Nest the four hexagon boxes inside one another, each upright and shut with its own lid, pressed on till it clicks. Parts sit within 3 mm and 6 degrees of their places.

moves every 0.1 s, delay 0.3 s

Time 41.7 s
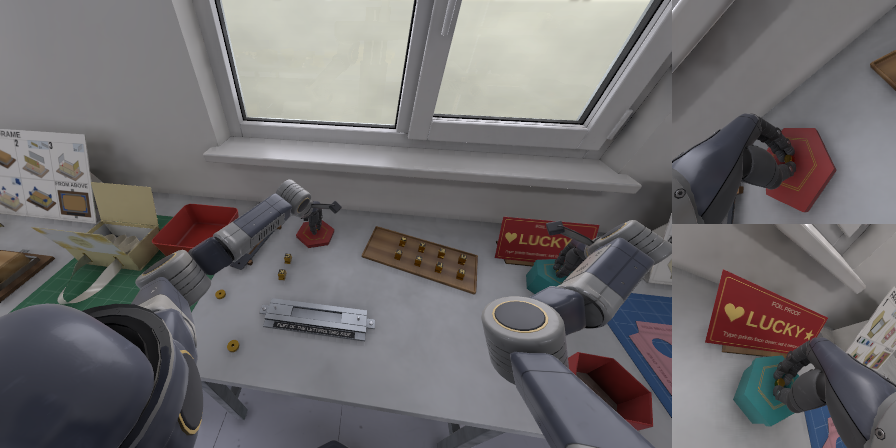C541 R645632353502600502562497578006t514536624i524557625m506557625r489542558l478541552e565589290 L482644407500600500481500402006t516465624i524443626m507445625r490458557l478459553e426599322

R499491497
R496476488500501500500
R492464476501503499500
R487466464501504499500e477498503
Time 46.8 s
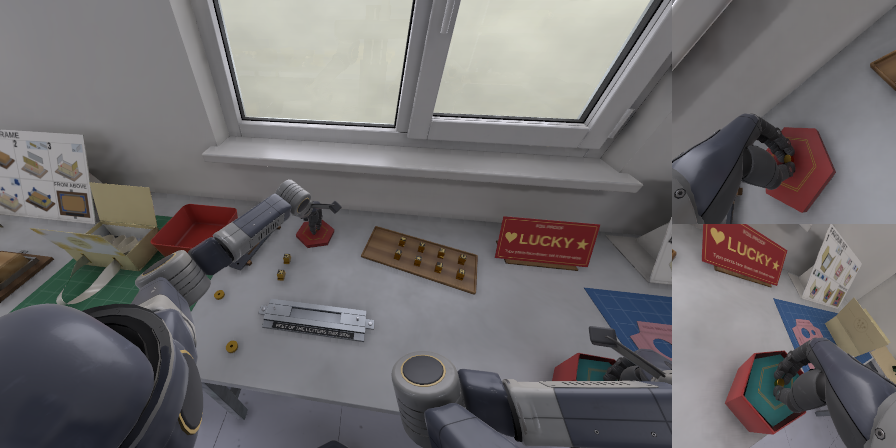C542 R623630287504600501581496559007t514536624i523557625m507558626r490542559l479540554e531607277 L482645406500600500481500402006t515465624i524444626m506445626r490458557l478459553e424599321

hold
hold
Rt501503499i500499500m500498499
R500499499t499500500i500499500m500499500
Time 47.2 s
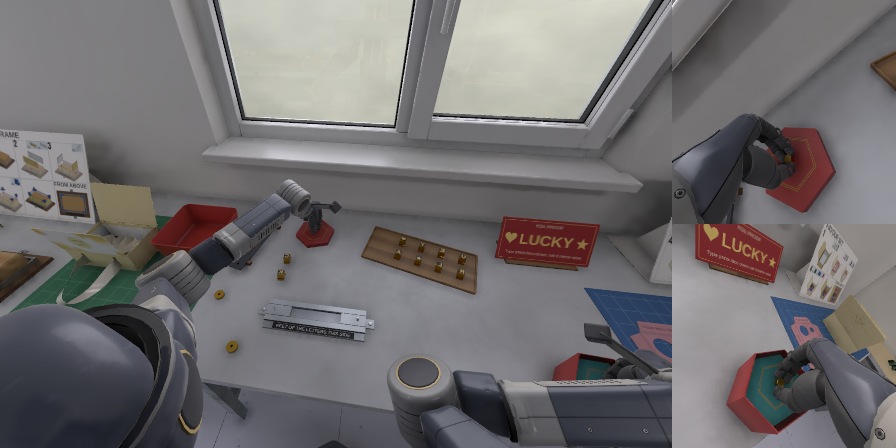C542 R622630287504600501583496556007t514536624i523557625m507558626r490542559l479540554e530607277 L482645406500600500481500402006t515465624i524444626m506445626r490458557l478459553e424599321

Rt500498500i500501500m500502500
Rt500497500i500503500m500503500
R500499499t500496500i500504500m500504500
R500498499t500495500i500506500m500506500r500499502l500500502
R501496499t501496500i500504500m500504500r500498503
R501495498r500498503
Rr500499503l500500502
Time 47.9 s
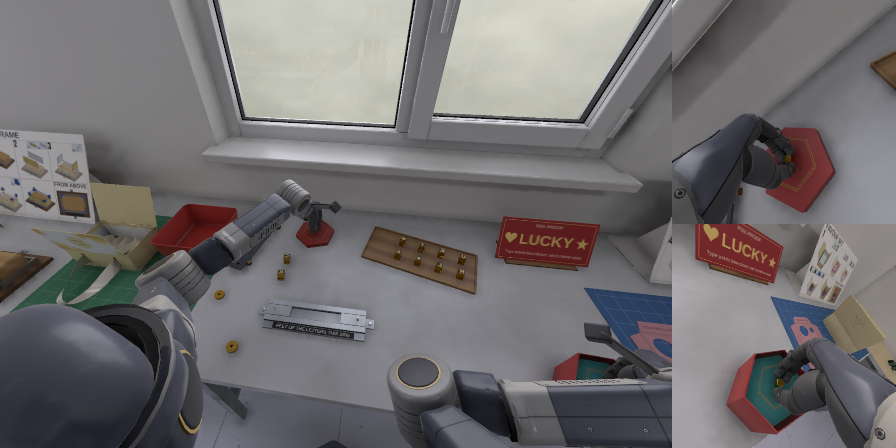C542 R622630287504600501583496556013t514533624i524561626m507561626r490542559l479540554e530607277 L482645406500600500481500402006t515465624i524444626m506445626r490458557l478459553e424599321

R500499499
Rr500500502l500500502
Rr500500502
R500498499l501500501 L501497498
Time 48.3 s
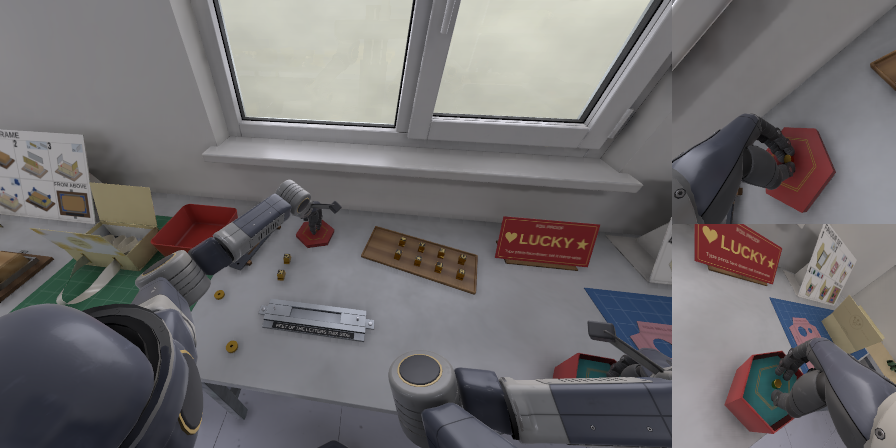C542 R622629287504600501583496556021t515529624i524564626m507565626r490540563l478540557e530607278 L482645406500600500481500402006t515465624i524444626m506445626r490458557l478459553e424599321

R500491499l501500501 L502489497500501500500
R500483499r500500501 L505479494500502500500
R501481499l500499501e506488511 L514471486500503500500
R501483498 L524467478500505500500e499488507
R500490498 L529466474500507501500
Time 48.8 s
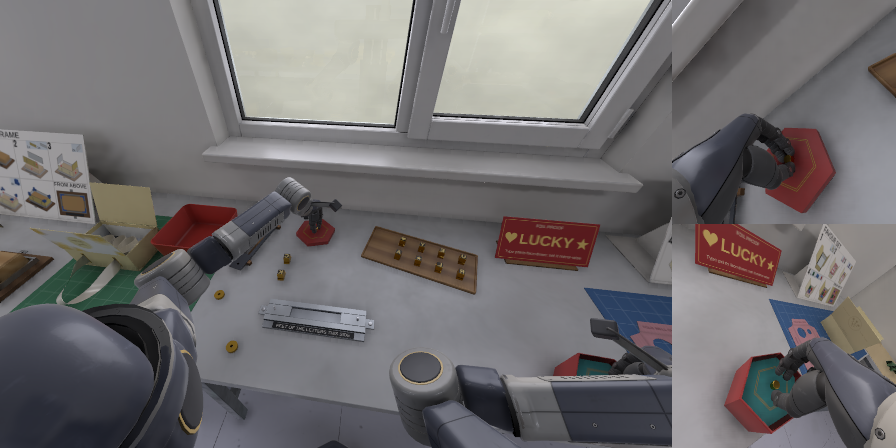C542 R622626287504600501583496556021t515529624i524564626m507565626r490540565l479540559e531606278 L482642405500600500480500402006t515465624i524444626m506445626r490458557l478459553e424598321

L530467472500509501500
R501500499 L530467472500509500500
L530468472499509500500
L530468472499509500500e510484511
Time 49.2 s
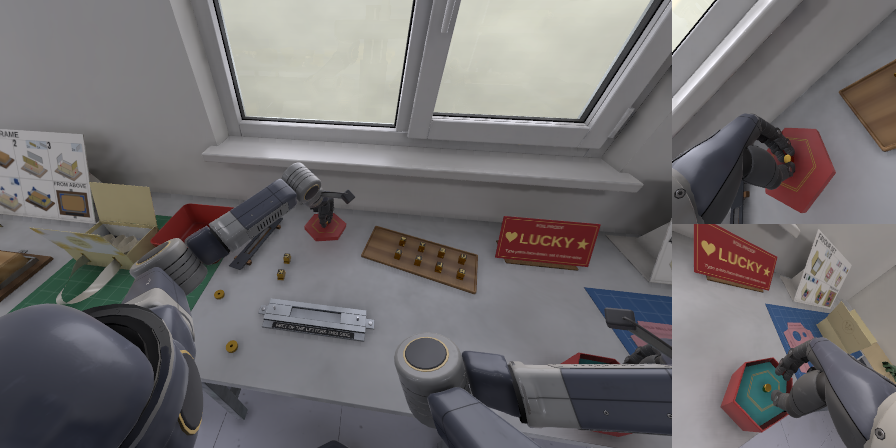C542 R622620287504600501583496556021t515529624i524564626m507565626r490540566l478539559e533602282 L493627396500600500472500404006t515465624i524444626m506445626r490458557l478459553e424593323

L531468472500509500500e511482512
L530469472500508500500t501493498e515483512
L527470474500506500500e516485511
L522476479500504500500e514487509
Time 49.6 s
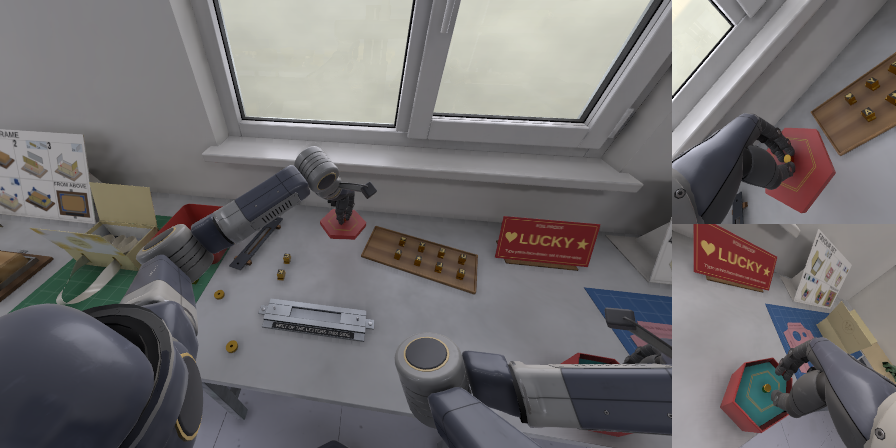C542 R623620287504600501583496556021t515529624i524564626m507565626r490540566l478539559e533602282 L506613384500600500459500409006t515465624i524444626m506445626r490458557l478459553e427588327

L515484485499503500500
L507491493
L502497497
hold
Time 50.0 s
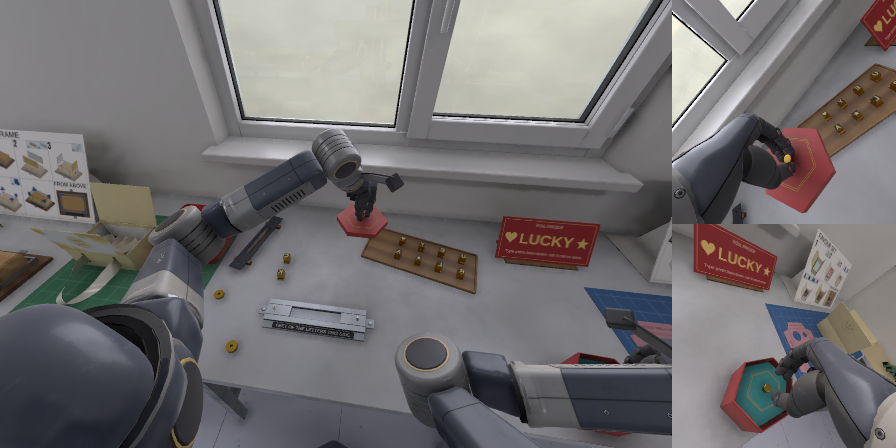C542 R622620287504600501583496556021t515529624i524564626m507565626r490540566l478539559e533602282 L516602374499600500451500413006t515465624i524444626m506445626r490458557l478459553e433581332

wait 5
L499500499
hold
hold
hold
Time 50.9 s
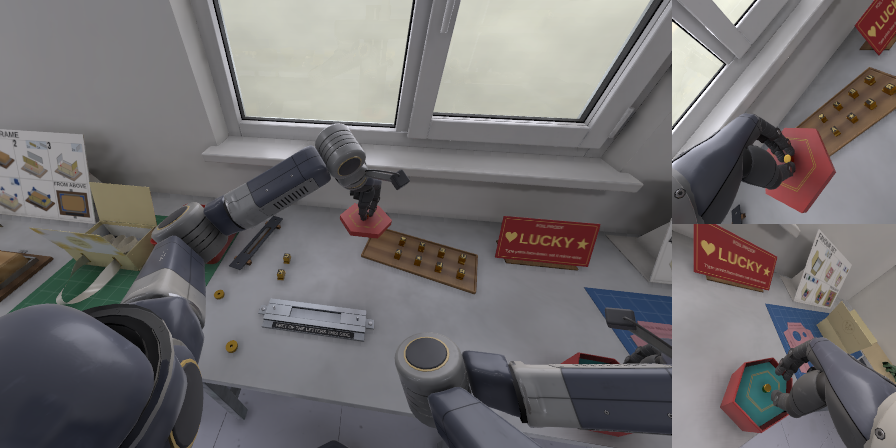C542 R622620287504600501583496556021t515529624i524564626m507565626r490540566l478539559e533601282 L518601373500600500451499413006t515465624i524444626m506445626r490458557l478459553e434580333

B499499497
B497494488
L501499499 B495488475
R502500497 B492482463
B489477452
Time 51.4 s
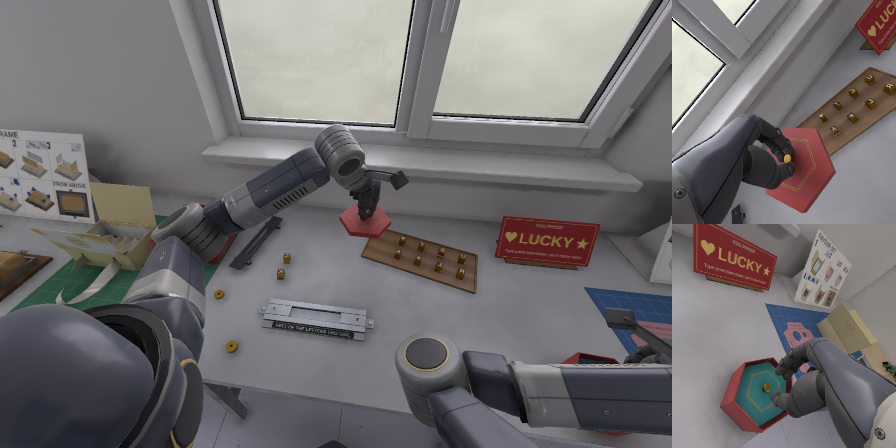C542 R623620287504600501583496556021t515529624i524564626m507565626r490540566l478539559e533601282 L517601373500600500451499413006t515465624i524444626m506445626r490458557l478459553e434580332

B487473442
B486469435
B484467430
B483466427
